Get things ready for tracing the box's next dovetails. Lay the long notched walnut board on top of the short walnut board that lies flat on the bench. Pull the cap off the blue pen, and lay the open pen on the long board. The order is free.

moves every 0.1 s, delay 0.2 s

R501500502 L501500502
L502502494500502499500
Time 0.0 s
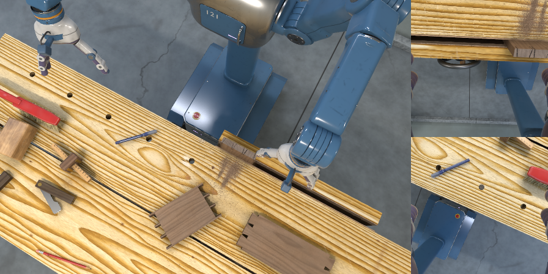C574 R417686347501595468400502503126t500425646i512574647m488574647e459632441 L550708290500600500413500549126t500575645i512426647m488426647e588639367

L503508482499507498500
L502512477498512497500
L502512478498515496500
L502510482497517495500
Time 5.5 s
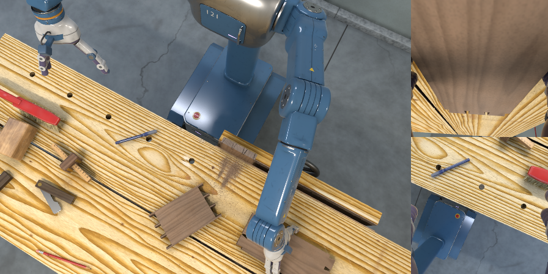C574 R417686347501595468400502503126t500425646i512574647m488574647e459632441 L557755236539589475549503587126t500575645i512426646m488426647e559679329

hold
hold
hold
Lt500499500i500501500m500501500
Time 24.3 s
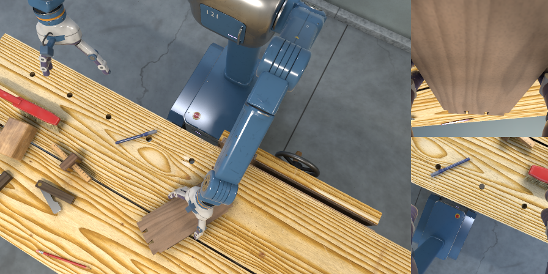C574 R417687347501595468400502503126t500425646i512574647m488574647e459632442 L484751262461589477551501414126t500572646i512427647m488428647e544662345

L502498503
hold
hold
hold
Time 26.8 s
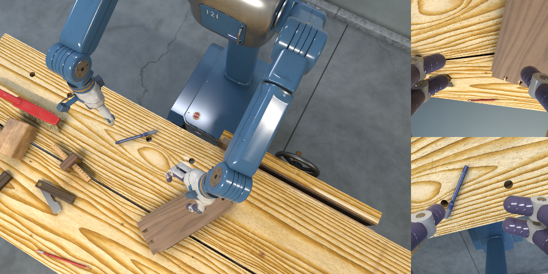C574 R425723330500599489433508574050t500460640i512527631m488527631e463645410 L482720279449586507550536421068t500549646i512463638m488465637e551653351

R506524492505517499500t500508496i500496500m500496500 L498490523511501504500t500490488i500509498m500509499
R506525491504518499500t500506499 L498491524512500503500t500489488i500506499m500506499
R506529490503516500500t500505500 L498493523512500503500t500491492i500504500m500503500
R507534490503512500500t500504500i500500499m500500499 L498494523512501503500t500492496i500502500
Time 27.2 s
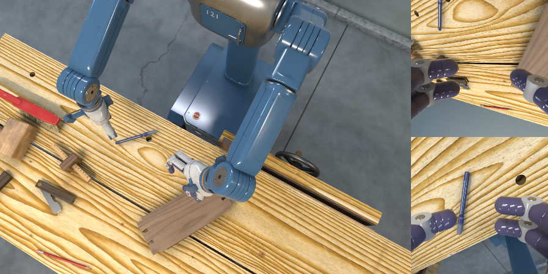C574 R427734325500600497455503589031t500472630i512520631m488520631e462652402 L480716288444580521547552428043t500536635i512475631m488476631e552652351

R507536491502507500500t500506499i500498499m500498499 L499495523511501502500t500494499
R506532493t500504500i500500501m500500501 L499496521508501501500t500494500
R505526497t500503499i500497500m500497500 L498496520505500501500t500495500m500501500
R503519500t500499500i500500501m500500501 L499496517503500501500t500494499i500503499m500503499
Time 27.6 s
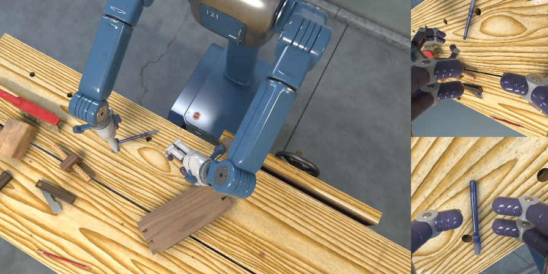C574 R429748320500600501469499595024t500478629i512519630m488519630e461661394 L479714297442574534545564437031t500526629i512478631m488478631e552651353

R502511502t500501500 L500496511t500500499i500502499m500501499
L501498505t500500501i500501500m500499500
Ri500501500m500501500 Lt500501501i500499501
L502500502
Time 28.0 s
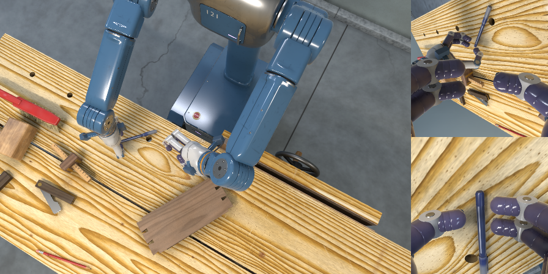C574 R430756320500600501469499595022t500479629i512518631m488518631e461664392 L478713302441572536544567440025t500522629i512480630m488480630e552649355

Li500499500
hold
hold
hold
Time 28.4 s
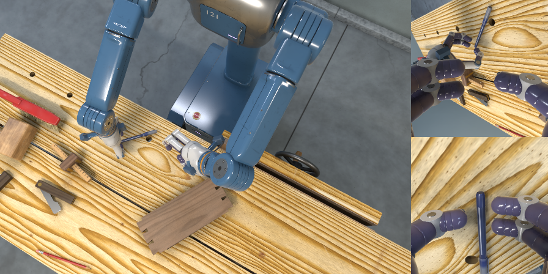C574 R430756319500600501469499595022t500480629i512519631m488519631e461663392 L478713302441572537544567440027t500523630i512479631m488478631e552649355

R503498502
R503498503
hold
hold
hold
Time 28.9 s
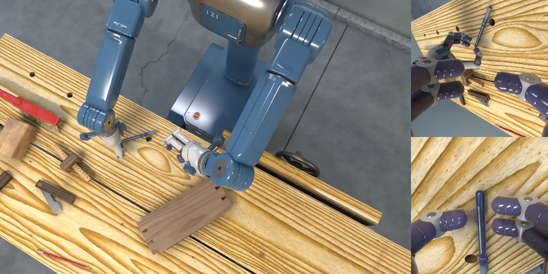C574 R430755320500600501469499595022t500480629i512519631m488519631e461663392 L478713302441572537544567440027t500523630i512478631m488478631e552649355

hold
R501501502
R501504502499500500500
R501505503
R501505503
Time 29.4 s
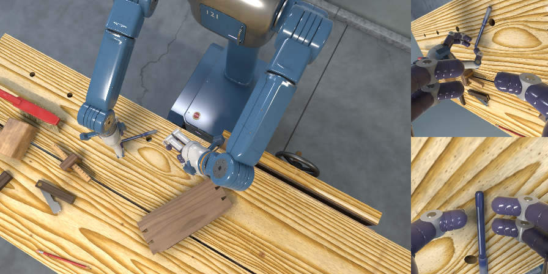C574 R430756319500600500469500595022t500480629i512519631m488519631e461663392 L478713302441572537544567440027t500523630i512478631m488478631e552649355

R501504502
R502505502
R502505502
R503505502
